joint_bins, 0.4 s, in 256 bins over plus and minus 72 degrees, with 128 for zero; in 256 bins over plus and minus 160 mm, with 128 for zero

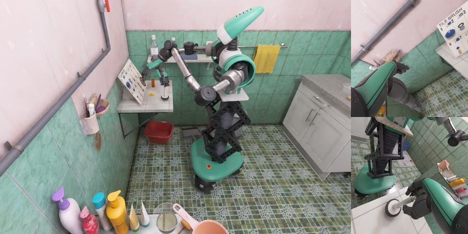R joints 88 38 -94 68 127 -89 -99, 487 -169 974, -4 0 -100, -60 80 2, 27, tips 15 26 124, 24 68 125, 6 69 125, -10 40 66, -21 39 59. L joints 74 41 -38 102 53 -104 38, 538 203 1195, 0 0 -100, -100 0 0, 96, tips 15 12 123, 21 -106 124, 4 -106 125, -13 -107 122, -28 -104 102. Torso joints 314. Base. Camera 435 1240 1660, -2 -81 -59, -100 2 1

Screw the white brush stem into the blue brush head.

128 128 128 128 128 128 128 54 128 131 128 128 125 128 129 124 128 128 128 128 128 128 128 128 128 128 128 128 128 128 255 128 128 128 128 128 128 128 128 128 128 128 128 128 128 128 128 128 128 128
